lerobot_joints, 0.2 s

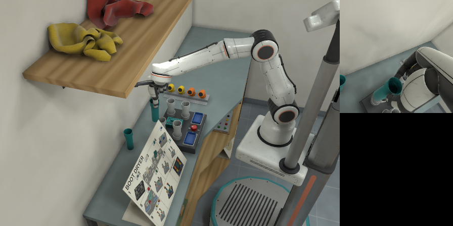R joints -33 19 93 -62 78 74, 627 224 316, 0 1 -100, 70 -72 0, 25, tips 21 35 176, 22 99 178, 9 64 90, -15 60 80, -31 59 72. Torso joints 584. Base. Camera -90 1134 1283, 42 -61 -67, -83 -55 -2
{"j1.pos": -33.5, "j2.pos": 19.1, "j3.pos": 92.9, "j4.pos": -62.2, "j5.pos": 77.8, "j6.pos": 73.9, "grip.pos": 18, "thumb_x.pos": 21.1, "thumb_y.pos": 35.5, "thumb_z.pos": 176.4, "index_x.pos": 22.0, "index_y.pos": 99.2, "index_z.pos": 177.6, "middle_x.pos": 9.1, "middle_y.pos": 64.0, "middle_z.pos": 89.6, "ring_x.pos": -14.6, "ring_y.pos": 60.0, "ring_z.pos": 79.9, "little_x.pos": -31.1, "little_y.pos": 59.2, "little_z.pos": 72.4, "t1.pos": 583.7, "forward.pos": 0.0, "left.pos": 0.0, "turn_left.pos": 0.0}

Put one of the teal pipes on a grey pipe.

{"j1.pos": -30.8, "j2.pos": 15.6, "j3.pos": 97.6, "j4.pos": -61.8, "j5.pos": 74.6, "j6.pos": 72.8, "grip.pos": 7, "thumb_x.pos": 22.5, "thumb_y.pos": 54.0, "thumb_z.pos": 172.4, "index_x.pos": 23.9, "index_y.pos": 82.2, "index_z.pos": 173.6, "middle_x.pos": 9.1, "middle_y.pos": 64.0, "middle_z.pos": 89.6, "ring_x.pos": -14.9, "ring_y.pos": 60.4, "ring_z.pos": 79.6, "little_x.pos": -30.5, "little_y.pos": 59.1, "little_z.pos": 72.2, "t1.pos": 583.6, "forward.pos": 0.1, "left.pos": 0.0, "turn_left.pos": 0.0}
